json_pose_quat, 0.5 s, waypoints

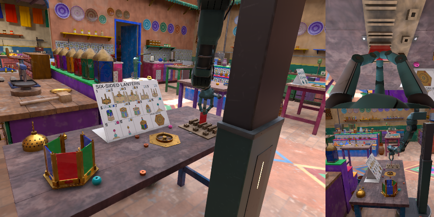R 334 -393 106, 0 0 -100, 49 87 0, 2, tips 0 -8 152, 7 4 152, -10 6 153. Base. Camera -350 598 466, 70 -65 -29, -66 -75 6
{"arm": {"position": [0.334, -0.393, 0.106], "rotation": [0.000, 0.255, 0.967, -0.001], "gripper": 0.002, "thumb": [0.000, -0.008, 0.152], "index": [0.007, 0.004, 0.152], "middle": [-0.010, 0.006, 0.153]}, "base": [0.000, 0.000, 0.000]}

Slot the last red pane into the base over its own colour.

{"arm": {"position": [0.334, -0.393, 0.118], "rotation": [0.000, 0.260, 0.966, 0.000], "gripper": 0.000, "thumb": [0.000, 0.003, 0.146], "index": [-0.010, -0.006, 0.141], "middle": [0.008, -0.005, 0.142]}}
